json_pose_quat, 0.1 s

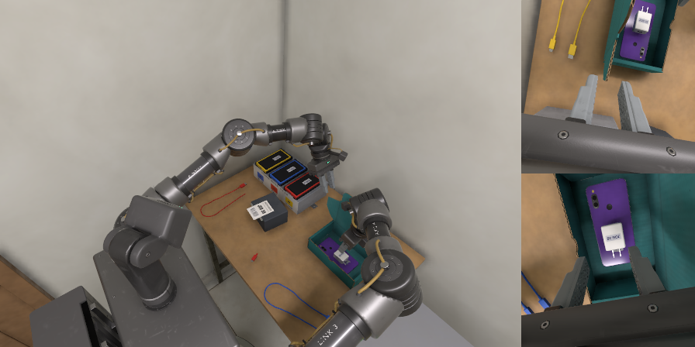R 622 -44 126, -1 20 -98, 100 6 0, 48. L 696 136 212, 0 -42 -91, -100 -3 1, 26. Base. Camera 83 -337 1018, 40 59 -70, 81 -58 -3
{"right": {"position": [0.622, -0.044, 0.126], "rotation": [0.074, -0.680, -0.726, -0.070], "gripper": 0.048}, "left": {"position": [0.696, 0.136, 0.212], "rotation": [0.156, 0.702, -0.678, 0.151], "gripper": 0.026}, "base": [0.000, 0.000, 0.000]}

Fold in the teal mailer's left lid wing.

{"right": {"position": [0.620, -0.072, 0.157], "rotation": [0.180, -0.653, -0.717, -0.161], "gripper": 0.041}, "left": {"position": [0.696, 0.135, 0.212], "rotation": [0.155, 0.703, -0.678, 0.151]}}
